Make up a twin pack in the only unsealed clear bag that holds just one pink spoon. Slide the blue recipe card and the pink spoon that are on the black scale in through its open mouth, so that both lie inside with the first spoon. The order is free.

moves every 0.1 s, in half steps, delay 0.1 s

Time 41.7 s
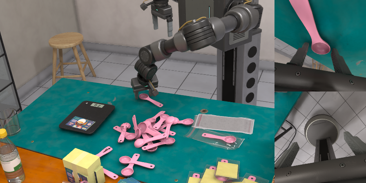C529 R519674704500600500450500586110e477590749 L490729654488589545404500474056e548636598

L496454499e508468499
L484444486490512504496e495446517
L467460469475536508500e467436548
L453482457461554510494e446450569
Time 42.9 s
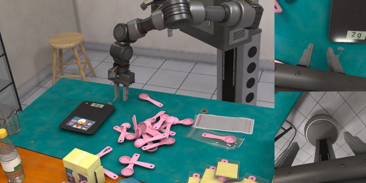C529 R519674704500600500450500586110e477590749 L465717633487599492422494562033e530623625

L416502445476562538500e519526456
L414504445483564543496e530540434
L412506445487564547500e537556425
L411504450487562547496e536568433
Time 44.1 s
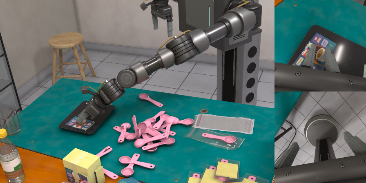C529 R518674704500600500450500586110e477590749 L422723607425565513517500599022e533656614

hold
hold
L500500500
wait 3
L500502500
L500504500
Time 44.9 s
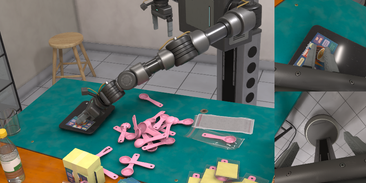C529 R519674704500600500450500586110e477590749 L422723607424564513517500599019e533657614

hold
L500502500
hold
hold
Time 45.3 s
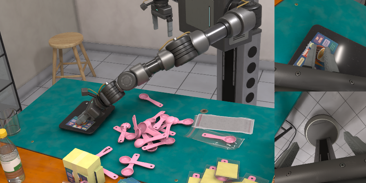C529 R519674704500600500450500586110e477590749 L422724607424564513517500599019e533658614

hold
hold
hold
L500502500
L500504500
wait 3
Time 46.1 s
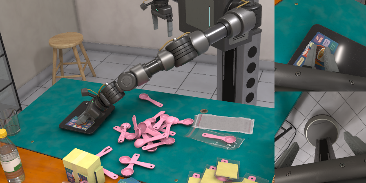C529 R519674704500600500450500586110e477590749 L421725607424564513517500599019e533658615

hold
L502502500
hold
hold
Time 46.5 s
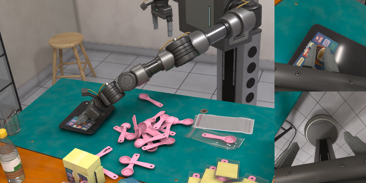C529 R519674704500600500450500586110e477590749 L422725607424564513517500599019e533658614

hold
L508504509500492498500
L526504524500476498500
L541502538500464500500
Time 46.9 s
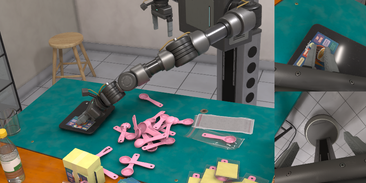C529 R519674704500600500450500586110e477590749 L422725607424564511515500599019e533657613

L547502541500460500500
L547502541500458498500
L547502541500458498500
L549502541500458498500
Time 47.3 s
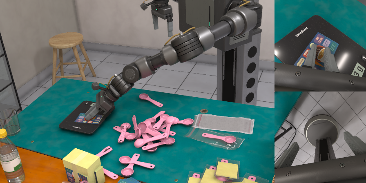C529 R519674704500600500450500586110e477590749 L431725615424564491488500599019e538650608

L549502541500458498500
L549502541500458498500
L549502541500458500500
L549502543500458500500
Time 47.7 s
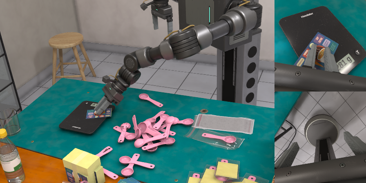C529 R519674704500600500450500586110e477590749 L441725623430564469459500591019e535649611

L549502543500458498500
L538502532500468498500
L521502519498482500500
L507502505
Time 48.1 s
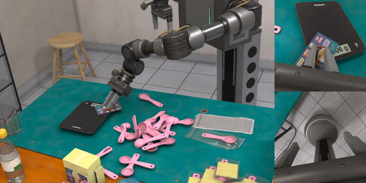C529 R519674704500600500450500586110e477590749 L450725630440564452437500578019e528654621

hold
hold
L500494500501502496503
L502488502505504491517
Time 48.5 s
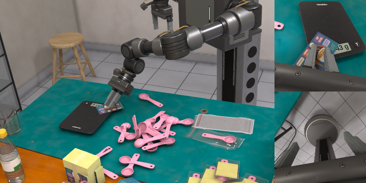C529 R519674704500600500450500586110e477590749 L451725631441563449435500576019e527655623

L506490501513512480500
L511498504519518469515
L513498506524522462500
L511498508524524460515
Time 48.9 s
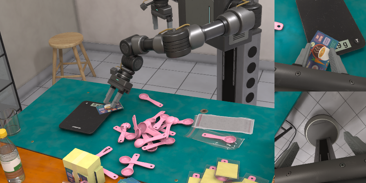C529 R519674704500600500450500586110e477590749 L452724631447574459441503581049e529651619

L513500508524524460500
L515500508524524460514
L517498507524524462500
L515498506523522464500e479478536
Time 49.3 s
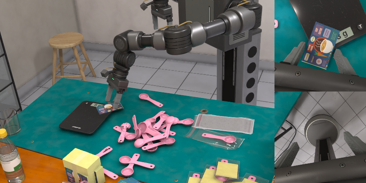C529 R519674704500600500450500586110e477590749 L455723633466592480456503590077e530647618

L511498504514514475500
hold
hold
hold
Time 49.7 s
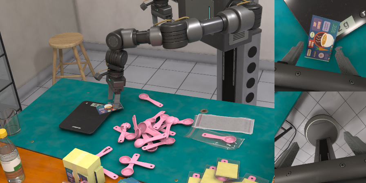C529 R518674704500600500450500586110e477590749 L457723634481598493466500594078e527644623

hold
hold
L500510502
L500520502500500502500e503506493
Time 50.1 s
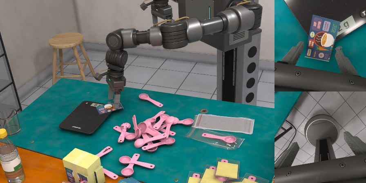C529 R519674704500600500450500586110e477590749 L457723634481598493466500594078e527644623

L502526500e503506493
L502522498e503504493
L500514502e500506498
hold
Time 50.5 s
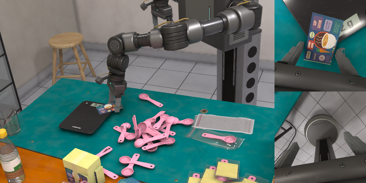C529 R519674704500600500450500586110e477590749 L457728634481598493466500594078e527645622

hold
hold
hold
L500500500500502500488
hold
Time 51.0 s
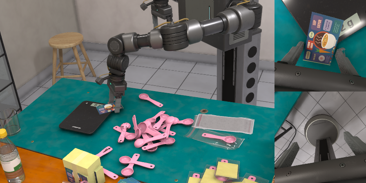C529 R519674704500600500450500586110e477590749 L457728634481598494467500594073e527646622

hold
L500500500500500500497
hold
hold
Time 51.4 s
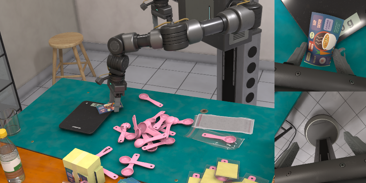C529 R519674704500600500450500586110e477590749 L457728634481598494467500594063e527646622

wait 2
L508458497
L515424492500496500500e518430483
L522428486500480500500e515424490
L526460486501464496500e508446501
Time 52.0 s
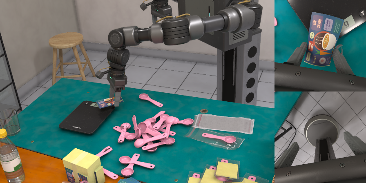C529 R518674704500600500450500586110e477590749 L459719633480598493465500594063e529639621

L524482484503452495500e505468503
L523490480505448495500e503476504
L527492479505446493500e504482501
L529492479503448493500e504482501
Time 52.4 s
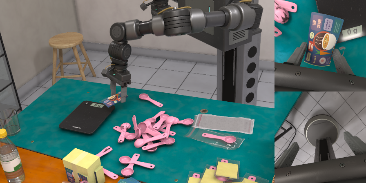C529 R518674704500600500450500586110e477590749 L464715629486599490436499577063e530631621

L529494479503448495500e504484499
L527494479503448495500e506486497
L529494479505446495500e507486495
L533492477505446495500e510488488
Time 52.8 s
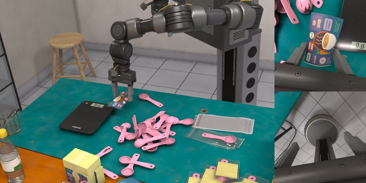C529 R519674704500600500450500586110e477590749 L470713625494599489412500548063e531627620

L540490471506448497500e519484477
L546488468506448497500e527484467
L547490466506448497500e535480464
L547490466506448499500e534484462
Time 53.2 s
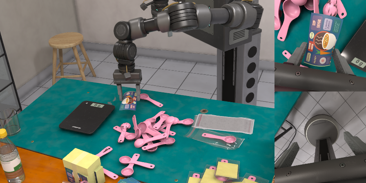C529 R519674704500600500450500586110e477590749 L478712619500600492401501511063e535624616

L545492464506448499500e538494457
L545496464506448499500e540498457
L545500462506448499500e540498459
L544500460506446501500e544496458
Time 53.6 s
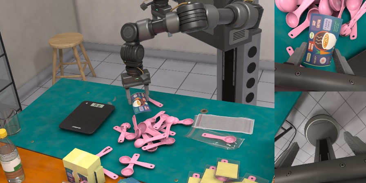C529 R519674704500600500450500586110e477590749 L488710612502600496403501474063e543622607

L542502461507448503500e546502456
L540504459507448503500
L540504459505448503500
L540504459505446503500
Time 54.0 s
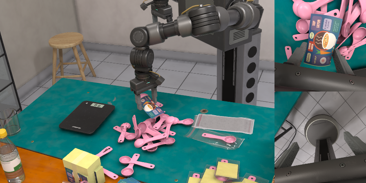C529 R519674704500600500450500586110e477590749 L496711603501600502420502440063e553623598

L540504459505446503500
L542504459505448505500
L542506459503448506500
L540506459505448503500
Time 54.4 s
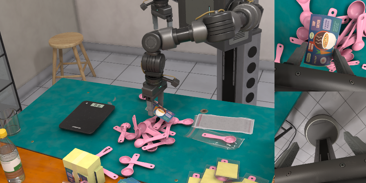C529 R519674704500600500450500586110e477590749 L504712595496600504448502415063e564626589

L540508461505450503500e556514471
L541510465505454505500e560512472
L544524473505472507500
L544534481506490509500
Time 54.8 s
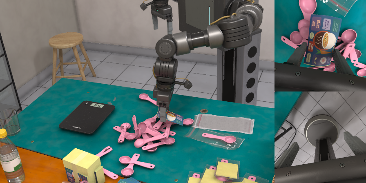C529 R519674704500600500450500586110e477590749 L513714587491599505479504402063e576629582

L529526491503500508500
L510510498
hold
L498500500500500500500
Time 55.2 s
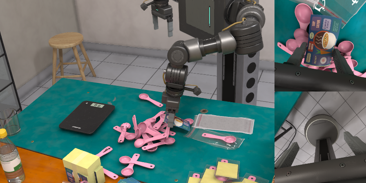C529 R519674704500600500450500586110e477590749 L518718585487599507480505402063e586633579

L500500500
hold
L506506499506504497500
L518520497513514492500
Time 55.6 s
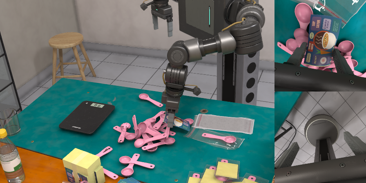C529 R519674704500600500450500586110e477590749 L518718585487599508480505402063e586633579

L523528494515516492500
L523528490511510494500
L518522489503506493500
L516516487492506489500
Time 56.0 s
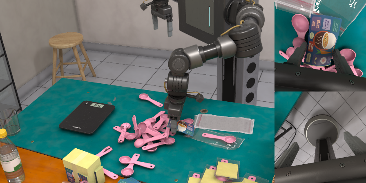C529 R519674704500600500450500586110e477590749 L522724584493598517473515405063e585636578

L512512488486508486500
L510510488483512484500
L513510490483514484500
L515508494485514484500
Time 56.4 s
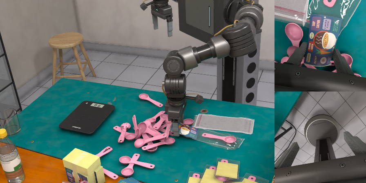C529 R519674704500600500450500586110e477590749 L525726581504600508467509406063e580636580

L517504495488514486500
L518502497492512487500
L521500493494510489500
L526502488494506491500
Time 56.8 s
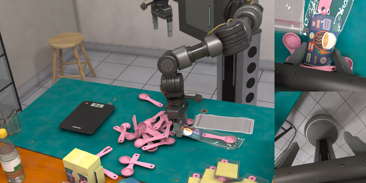C529 R519674704500600500450500586110e477590749 L528727580514599500459505409063e575635582

L522500488495504495500e500490502
L513500494e500490502
Le502496500
hold
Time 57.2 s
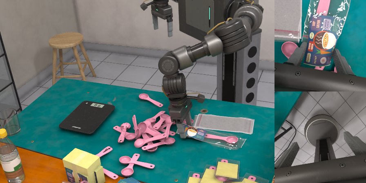C529 R519674704500600500450500586110e477590749 L532728578517598497457504410063e575633582

hold
L500512498496498503500
L500520498493498505512
L500518500495498505500
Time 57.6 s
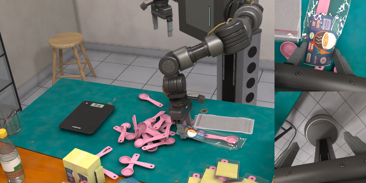C529 R519674704500600500450500586110e477590749 L532729578516599495458502410063e575634582

hold
hold
hold
hold
L498496500500500502500
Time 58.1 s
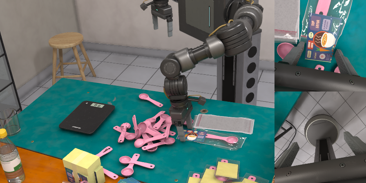C529 R519674704500600500450500586110e477590749 L532731578514599494458500409075e576635582

L492488503503498508500
L483478509506496515500
L470478513509496521500
L462484516507498519500
